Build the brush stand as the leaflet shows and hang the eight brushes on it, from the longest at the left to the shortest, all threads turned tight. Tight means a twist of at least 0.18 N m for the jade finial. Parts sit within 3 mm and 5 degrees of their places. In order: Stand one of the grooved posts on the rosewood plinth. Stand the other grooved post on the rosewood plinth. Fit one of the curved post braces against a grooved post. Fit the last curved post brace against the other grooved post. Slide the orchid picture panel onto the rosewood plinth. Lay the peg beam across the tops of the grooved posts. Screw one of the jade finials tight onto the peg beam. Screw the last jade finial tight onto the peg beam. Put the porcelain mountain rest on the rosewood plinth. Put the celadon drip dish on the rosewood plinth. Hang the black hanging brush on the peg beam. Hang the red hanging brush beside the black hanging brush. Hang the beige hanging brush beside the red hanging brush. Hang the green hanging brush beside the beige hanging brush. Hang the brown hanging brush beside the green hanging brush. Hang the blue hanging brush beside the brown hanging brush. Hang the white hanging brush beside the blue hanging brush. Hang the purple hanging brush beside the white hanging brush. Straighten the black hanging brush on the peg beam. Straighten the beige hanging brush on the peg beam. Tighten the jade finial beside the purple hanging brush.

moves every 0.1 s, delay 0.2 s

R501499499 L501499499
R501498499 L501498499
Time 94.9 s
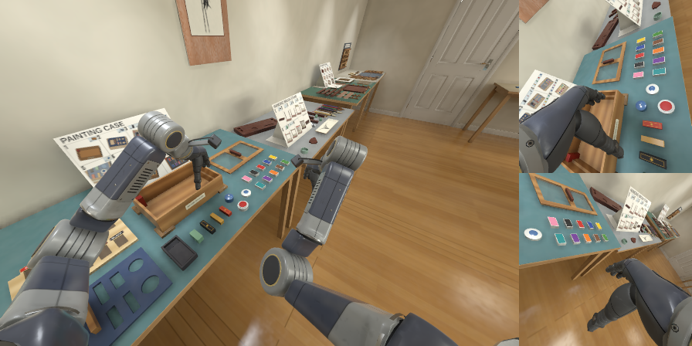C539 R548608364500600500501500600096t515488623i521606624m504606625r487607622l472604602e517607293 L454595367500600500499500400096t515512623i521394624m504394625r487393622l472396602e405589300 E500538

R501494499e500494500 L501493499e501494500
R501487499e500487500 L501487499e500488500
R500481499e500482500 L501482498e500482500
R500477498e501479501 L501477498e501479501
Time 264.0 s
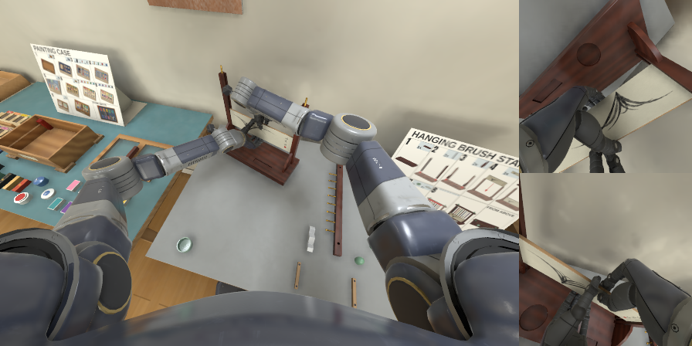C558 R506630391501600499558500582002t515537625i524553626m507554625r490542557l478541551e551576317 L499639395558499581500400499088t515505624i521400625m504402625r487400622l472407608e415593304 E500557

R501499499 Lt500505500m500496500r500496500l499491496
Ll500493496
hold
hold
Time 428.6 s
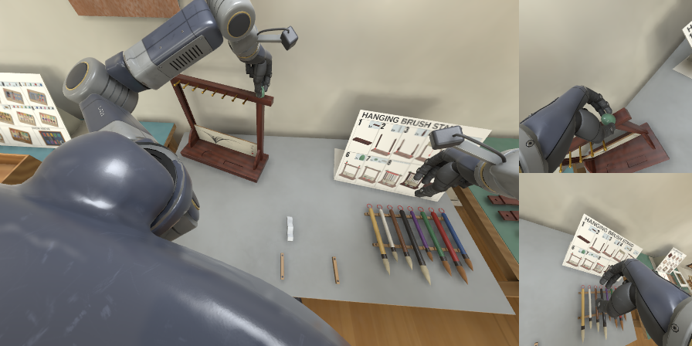C558 R591588295499600500556501583028t515525625i524568626m506568626r490540566l478539560e626563218 L504580374499600500453499412018t517470624i523438625m506436625r490460561l479460555e421558334 E534557

L499500500500554499500l500499498
L500500500500554499500e523507515
L500500499500549499500t499491498i499504499m500505499
L500499499500529500500t500497500i500501500m500501500l500500501
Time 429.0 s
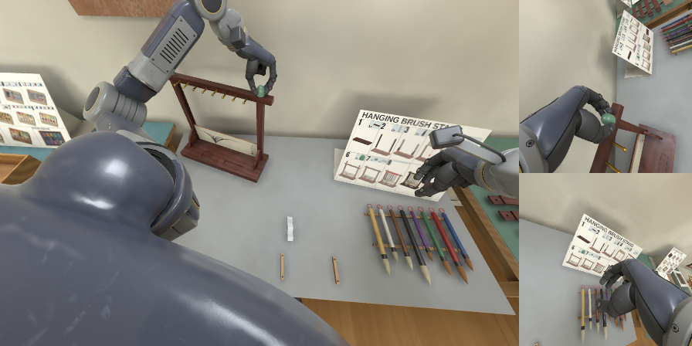C558 R591588295499600500556501583028t515525625i524568626m506568626r490540566l478539560e626563218 L504580374500600500402500481017t517470624i523438625m506436625r490459557l478459551e425568336 E534557

L500499499500510500500t500501500i500499500m500499500r500500501
Lt500502500i500497500m500498500
Lt500503500i500496500m500497500
L500500498i500497500
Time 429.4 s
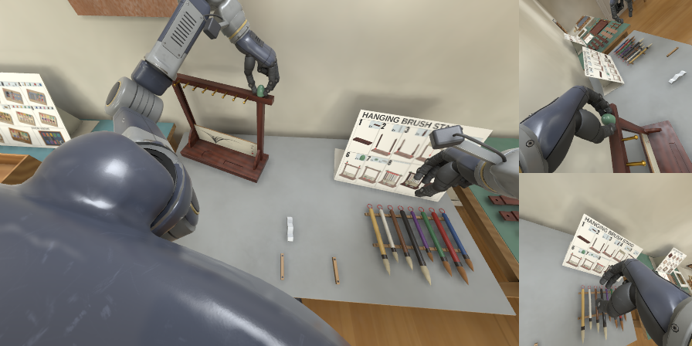C558 R591588295499600499556501583028t515525625i524568626m506568626r490540566l478539560e626563218 L504580374500600500402500518020t517471624i524437625m506435625r490459557l478459552e429568339 E534557

Li500497500r500500501l500501501
Lt499501500m500499500r500502503
Li500498500m500499500r500501506l501502503
L500499499500495500500t499501500l501502503
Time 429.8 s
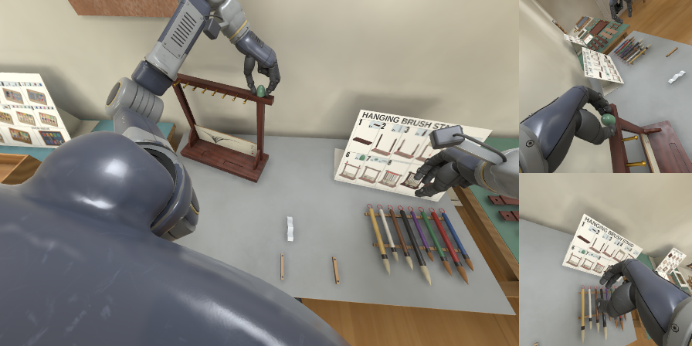C558 R591587295499600500556501583028t515525625i524568626m506568626r490540566l478539560e626563218 L504580374500600500402500518026t517474624i523433625m506432625r490459558l478459552e429568339 E534557

L500499499500475500500t499501500l501501505
L499499499500455500500r500500502l500499503e475497485
L499499498500448500500l500499503
L500499498501447500500r500500502
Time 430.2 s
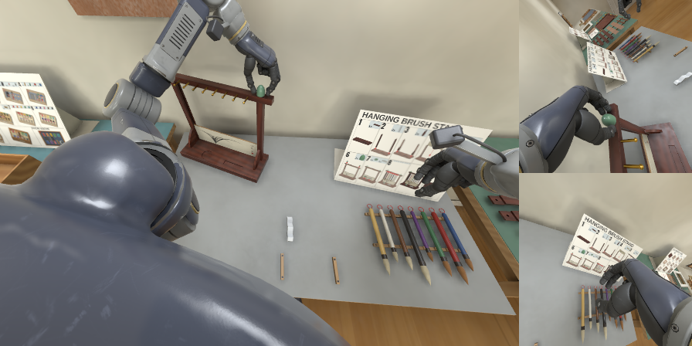C558 R591588295499600499556501583028t515525625i524568626m506568626r490540566l478539560e626563217 L504580374499600500400499492028t516475624i524432625m506431625r490460564l479461557e423568335 E534557

L501499499501447500500e491477495
L501499499500448499500
L501499499500448499500
L500499499500447500500e525465514
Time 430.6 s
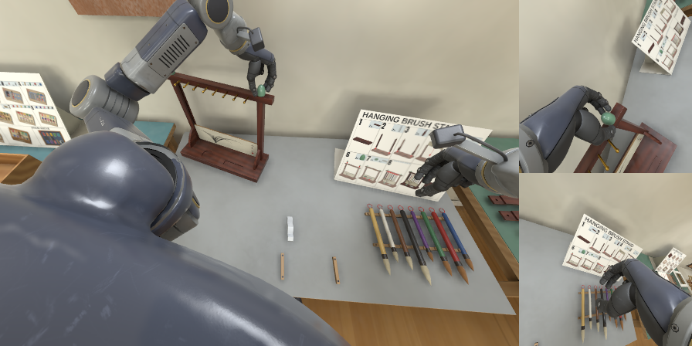C558 R592587295499600500556501583028t515525625i524568626m506568626r490540566l478539560e626563218 L504580374499600500436499423028t515475624i524431625m506431625r491460566l479461560e419558333 E534557

L500499499500446500500e538478521
L500499499500449500500t500496500i500504500m500504500e545495524
L501500498500468500500t500495500m500505500
Li500505500m500505500e511494504
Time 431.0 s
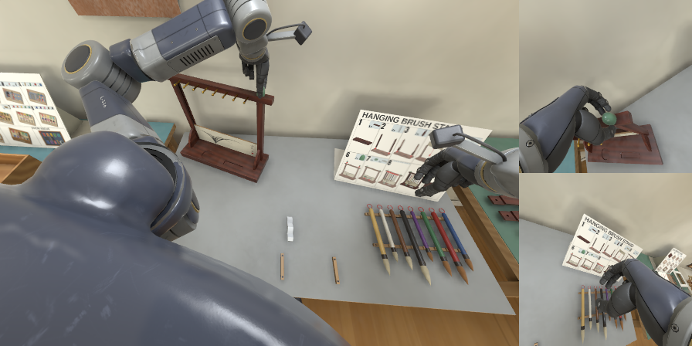C558 R591587295499600500556501583028t515525625i524568626m506568626r490540566l478539560e626563218 L504580375500600500510500401028t515475624i524432625m506432625r491460566l479461560e433550340 E534557

Lt500496500i500505500m500500499
Lt500501500i500505500
Lt500497499i500501499m500503499
Lt500490497i499503498m500506499r500499498l500500498
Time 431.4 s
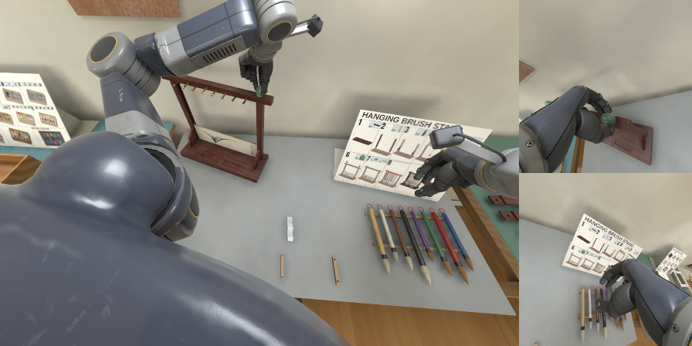C558 R591587295499600500556501583028t515525625i524568626m506568626r490540566l478539560e626563218 L504580374500600500529500404021t515472625i524437626m506435625r491460566l479461560e436548341 E534557

Li499502499r500500497
L499499499500503500500t501489497i499503499l501500497
L499499499500522500500t501489497i500504499m500506498r500500497e481505492
L499500499500543500500r500500497l501499498e463512483
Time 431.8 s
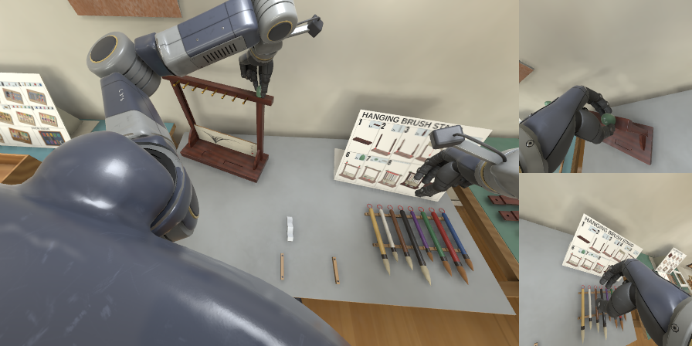C558 R591587295499600499556501583028t515525625i524568626m506568626r490540566l478539560e626563218 L504580374500600500528500404019t515471624i523437625m506436625r491460564l479461558e435549341 E534557

L498500498500552500500t500488497i499505499r500500497l500500498
L499500498500553499500t499487496i499506498m500507497r499500497l500500498
L500500500500553499500t499485496l500500498e481531488
L500500500500552499500m500508497r500499497l500499498
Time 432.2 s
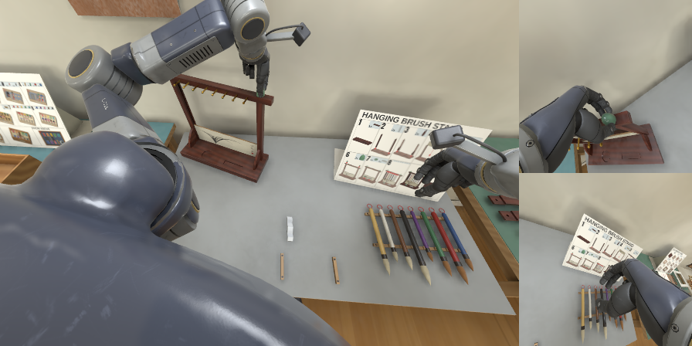C558 R591587295499600500556501583028t515525625i524568626m506568626r490540566l478539560e626563218 L504580374499600500476499403018t517470624i524437625m506436625r491460561l479460555e424554336 E534557

L500499500500552499500l500499498
L500499499500554499500l500499498
L500500499500554500500r499499499
L500500499500551500500t499488497i499505499m499506498e528500518
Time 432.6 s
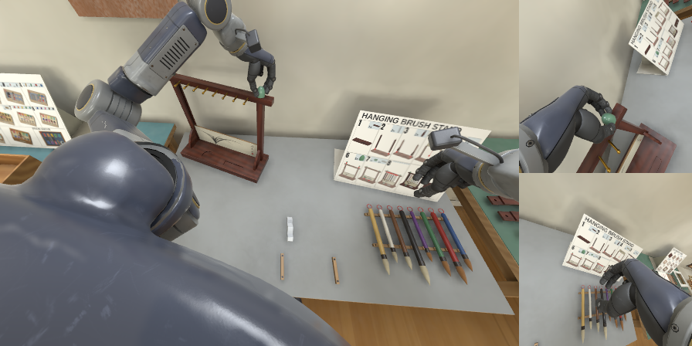C558 R591588295499600499556501583028t515525625i524568626m506568626r490540566l478539560e626563218 L504581374500600499414499448018t517470624i524438625m507437625r490460558l479459552e420567333 E534557

L501499499501534499500t500495499i500502500m500502499r500499500
L501499498501513500500t500501500i500499500m500499500r501501501l500500501
Lt500501500i500498500m501498500
L500500498500498501500t500502500i500496500m500496500
